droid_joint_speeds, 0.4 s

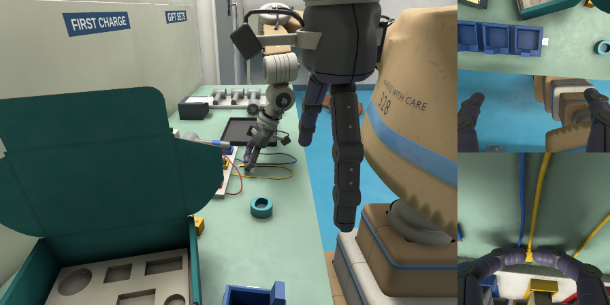R joints 108 26 -121 127 -66 -27 96, 397 -211 2, 41 0 -91, -3 100 -1, 6, tips 0 -17 129, 0 6 131. L joints 157 29 -119 113 -76 52 -104, 319 240 273, 0 0 -100, 0 -100 0, 126, tips 0 75 146, 0 -74 147. Torso joints 393. Base. Camera 397 482 419, 6 -88 -47, -100 -4 -5

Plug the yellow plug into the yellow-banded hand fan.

[0.00, 0.00, 0.00, 0.00, 0.00, 0.00, 0.00, 0.80, 0.000, -0.025, 0.010, 0.000, 0.045, 0.017, 0.00, 0.00, 0.00, 0.00, 0.00, 0.00, 0.00, 0.00, 0.000, 0.000, 0.000, 0.000, 0.000, 0.000, 0.000, 0.000, 0.000, 0.000]
